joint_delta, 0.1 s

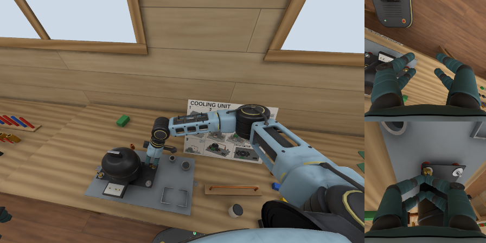R joints 76 22 -97 94 83 -61 -89, 435 41 72, -1 33 -94, -95 30 12, 0, tips 19 -7 126, 19 5 125, -19 6 126, -19 -5 125. L joints 73 118 -63 137 104 -92 -69, 269 409 251, 0 0 -100, 0 100 0, 40, tips 18 28 131, 19 -28 131, -19 -28 131, -19 28 131. Torso joints 772. Base. Camera 131 -21 623, 67 -20 -72, -28 -96 0

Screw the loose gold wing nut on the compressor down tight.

R531452476489488439410527t500486506i500515506m500516505r500484506 L500499500500500500501501t500500500i500500500m500500500r500500500 B500500500
